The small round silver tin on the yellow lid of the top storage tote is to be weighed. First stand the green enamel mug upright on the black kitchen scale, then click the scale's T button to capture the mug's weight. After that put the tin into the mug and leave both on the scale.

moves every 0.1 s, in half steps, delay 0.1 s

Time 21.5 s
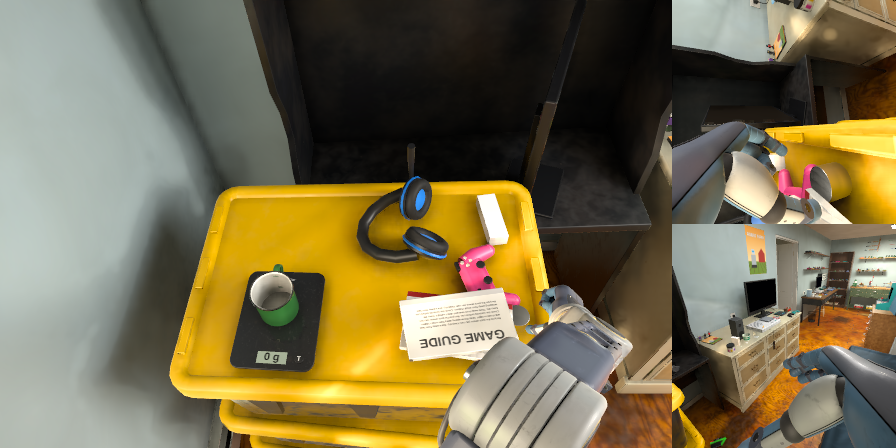C553 R556641187493565576599497511081t513490603i518589604m503590605r489590602e458584153 L568715353458584533438500422038t512495604i513426605m505463562r492466556e528615282

L495534503523498528500t500496500i500504500e546546501
L494532505523498528500t500501500i500499500r500500501
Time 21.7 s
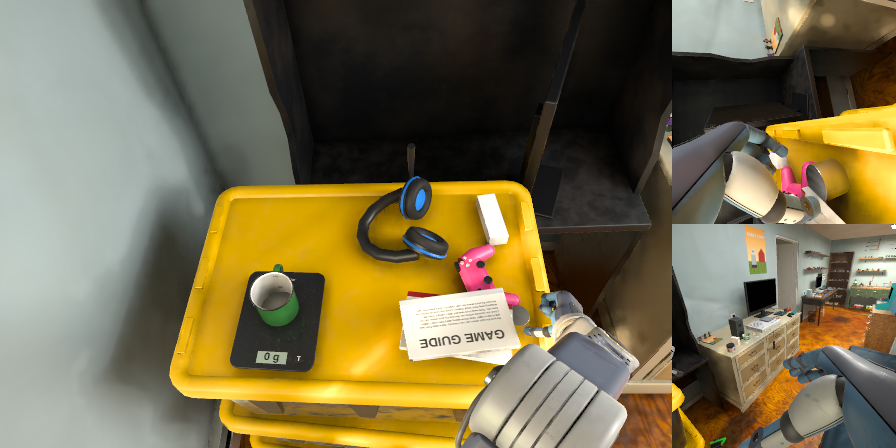C553 R556641187493565576599497511081t513490603i518589604m503590605r489590602e458584153 L567719353450577539438500422034t513493604i513429605m505463562r492466555e533619281

L493528504517500522500i500499500r500500501
L490522505511502514500t500501500i500499500
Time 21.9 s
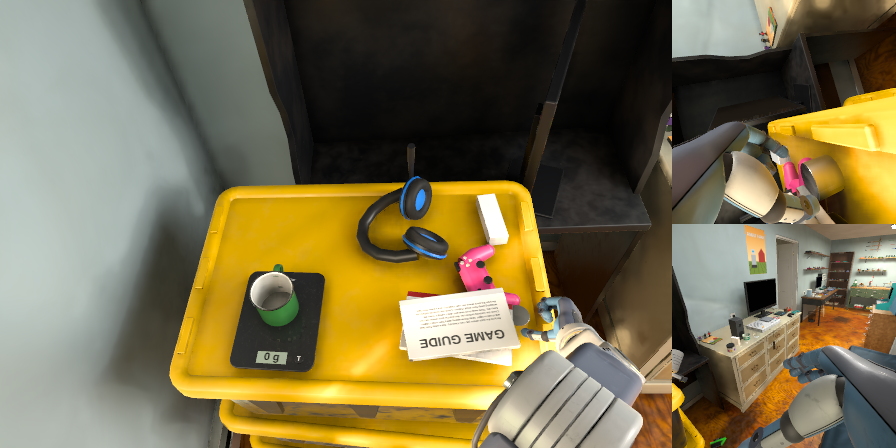C553 R556641187493565576599497511081t513490603i518589604m503590605r489590602e458584153 L567722354442568545438500421033t513492604i513430605m505463562r492466555e538624282

L485520510507500506500
L481518513
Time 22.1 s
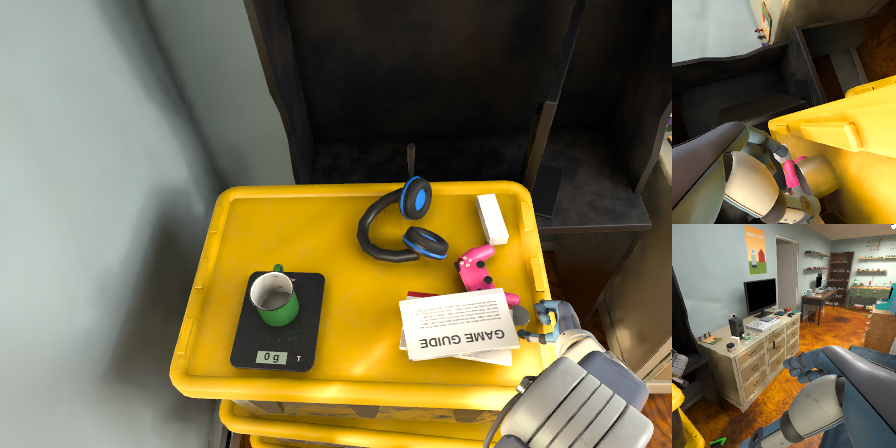C553 R556641187493565576599497511081t513490603i518589604m503590605r489590602e458584153 L566725355439563548438499422035t513493604i513428605m505463562r492466556e540628282

L480516513
L482514511
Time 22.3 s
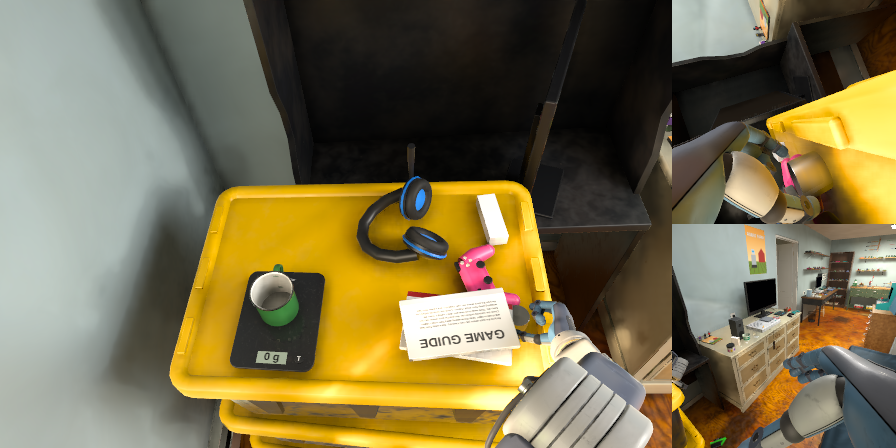C553 R556641187493565576599497511081t513490603i518589604m503590605r489590602e458584153 L564727356438561549438500421034t513493604i513428605m505463562r492466556e541630283

L487510509
hold
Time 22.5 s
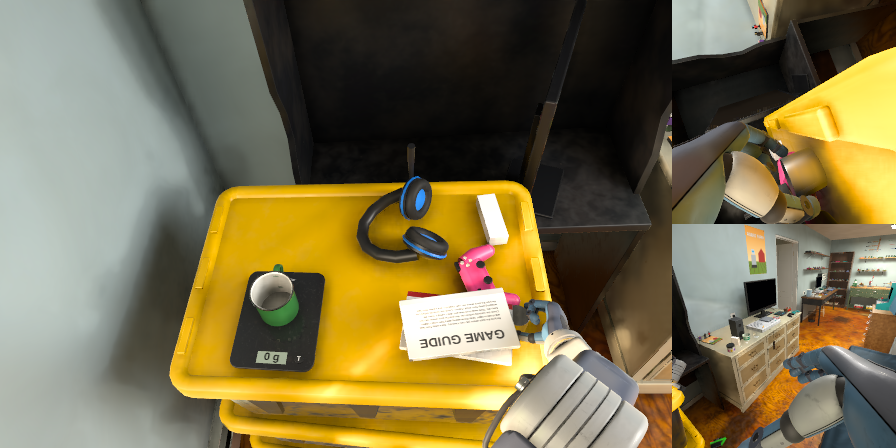C553 R556640187493565576599497511081t513490603i518589604m503590605r489590602e458584153 L562729358438561549438500421034t513493604i513428605m505463562r492466556e541631284

hold
hold
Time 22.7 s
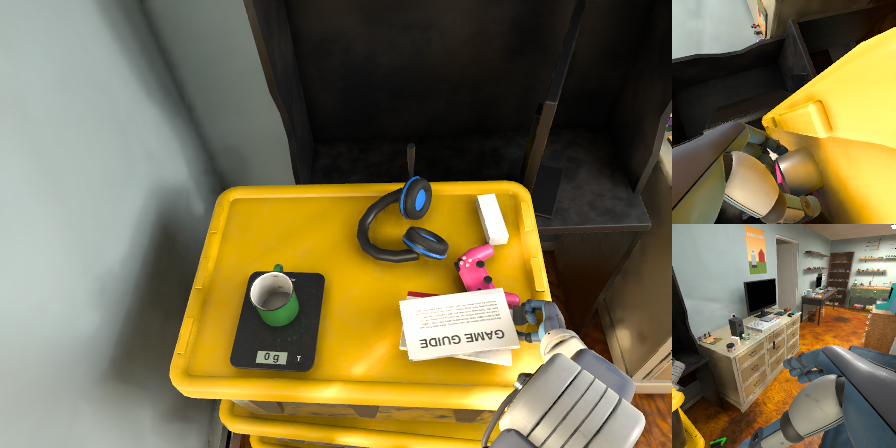C553 R556641187493565576599497511081t513490603i518589604m503590605r489590602e458584153 L562729358438561549438500421034t513493604i513429605m505463562r492466556e541631284

Lt500490500i500509500
Lt500488500i500512500
Lt500492500i500509500
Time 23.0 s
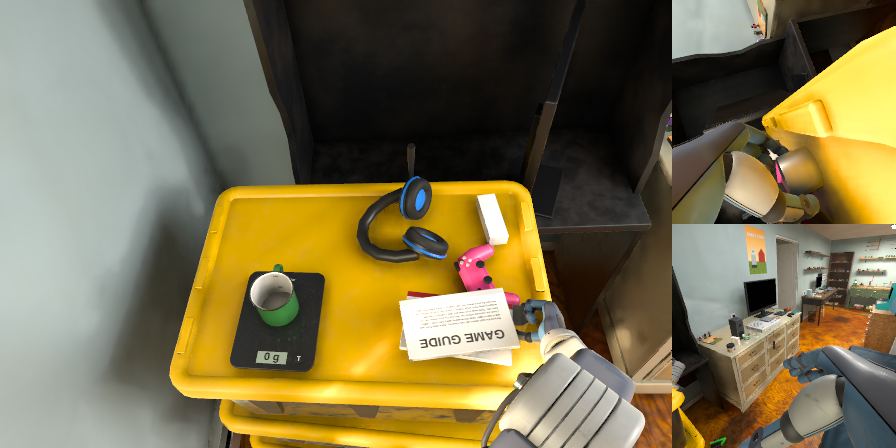C553 R556641187493565576599497511081t513490603i518589604m503590605r489590602e458584153 L562729358438561549438500421026t513487605i513434606m505463562r492466556e541631284

Lt500497500i500503500m500500499r500500499
Lt501493499i501507499m500500497r500500497
Lt501491499i501508499
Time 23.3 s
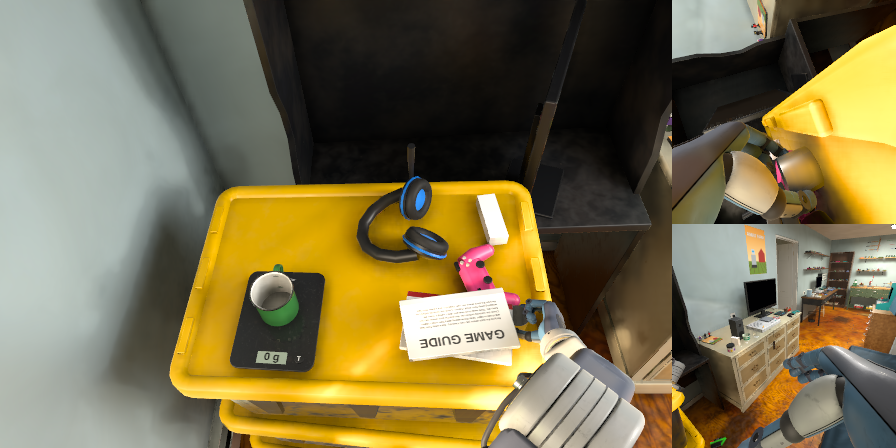C553 R556641187493565576599497511081t513490603i518589604m503590605r489590602e458584153 L562729358438561549438500421026t513488605i512434606m505463562r492466555e541631284

Lt501488498i501511498m500500497
Lm500500497r500500498
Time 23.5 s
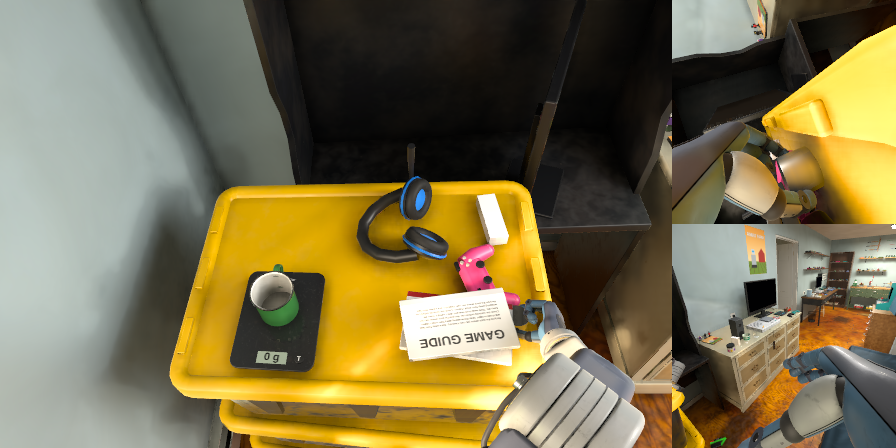C553 R556641187493565576599497511081t513490603i518589604m503590605r489590602e458584153 L562729358438561549438500421025t513487605i513435606m505463560r492466553e541631284

Lr500500498
Lm500500497r500500498
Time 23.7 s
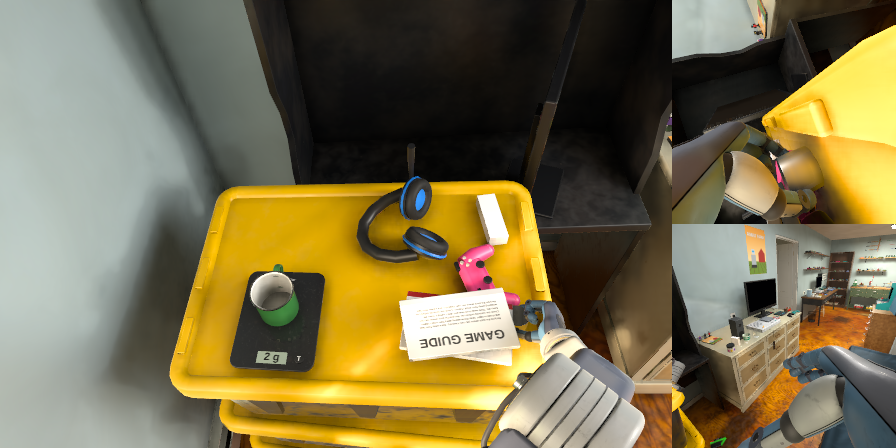C553 R556641187493565576599497511081t513490603i518589604m503590605r489590602e458584153 L562729358438561549438500421025t513486604i513435605m505463558r492466553e541631284

hold
L502498499m500500498r500500498
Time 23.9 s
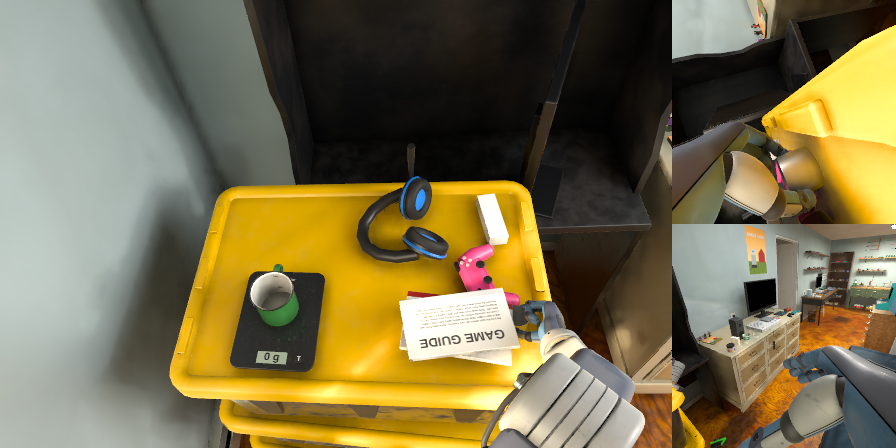C553 R556641187493565576599497511081t513490603i518589604m503590605r489590602e458584153 L562729358438561549438500421025t513486604i513435605m505463556r492466551e541631284

L512498495m500500498
L519498493
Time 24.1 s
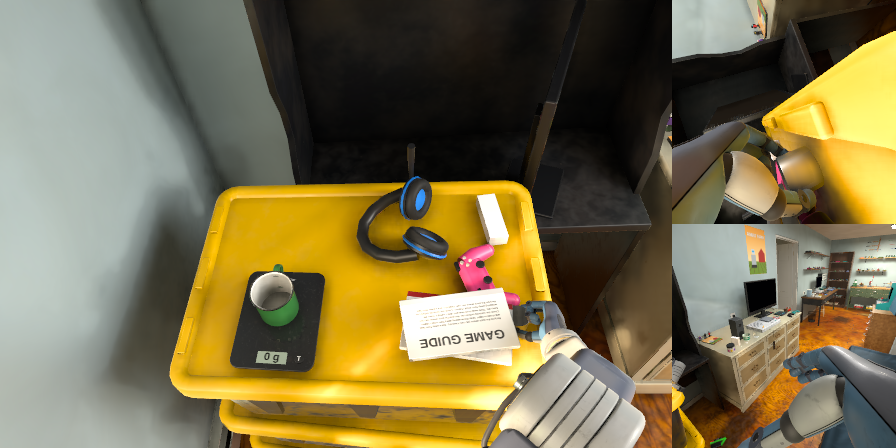C553 R556641187493565576599497511081t513490603i518589604m503590605r489590602e458584153 L562729358438561549438500421025t513486604i513435605m505463555r492466550e541631284

L519498493m500499498r500499498
L516498494t500493499i501507499m500500499r500500499
